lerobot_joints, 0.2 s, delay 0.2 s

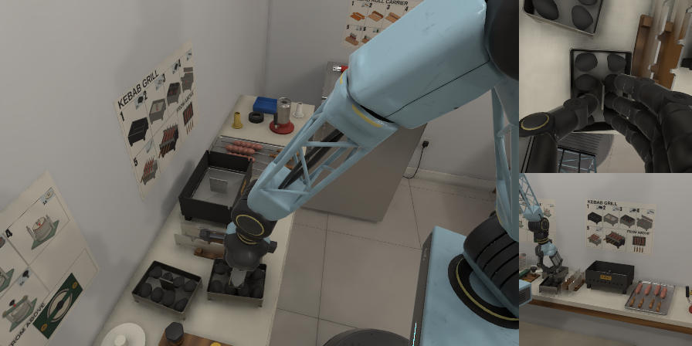R joints -43 28 -28 131 16 14 72, 571 126 957, 22 -9 -97, 34 -93 16, 18, tips 0 -22 176, 30 20 178, 0 20 178, -30 20 178. Torso joints 555. Base. Camera 350 505 1658, 31 -68 -66, -89 -45 4
{"j1.pos": -42.8, "j2.pos": 27.5, "j3.pos": -28.0, "j4.pos": 131.4, "j5.pos": 16.4, "j6.pos": 13.8, "j7.pos": 72.3, "grip.pos": 12, "thumb_x.pos": 0.0, "thumb_y.pos": -21.6, "thumb_z.pos": 175.6, "index_x.pos": 30.3, "index_y.pos": 19.6, "index_z.pos": 178.4, "middle_x.pos": 0.0, "middle_y.pos": 19.6, "middle_z.pos": 178.1, "ring_x.pos": -30.3, "ring_y.pos": 19.5, "ring_z.pos": 178.2, "t1.pos": 555.2, "forward.pos": 0.0, "left.pos": 0.0, "turn_left.pos": 0.0}

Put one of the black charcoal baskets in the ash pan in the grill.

{"j1.pos": -40.7, "j2.pos": 29.7, "j3.pos": -25.6, "j4.pos": 131.6, "j5.pos": 17.8, "j6.pos": 11.4, "j7.pos": 71.7, "grip.pos": 12, "thumb_x.pos": 0.0, "thumb_y.pos": -21.1, "thumb_z.pos": 176.3, "index_x.pos": 30.3, "index_y.pos": 19.6, "index_z.pos": 178.3, "middle_x.pos": 0.0, "middle_y.pos": 19.5, "middle_z.pos": 178.6, "ring_x.pos": -30.3, "ring_y.pos": 19.6, "ring_z.pos": 178.2, "t1.pos": 555.2, "forward.pos": -0.2, "left.pos": 0.0, "turn_left.pos": 0.0}
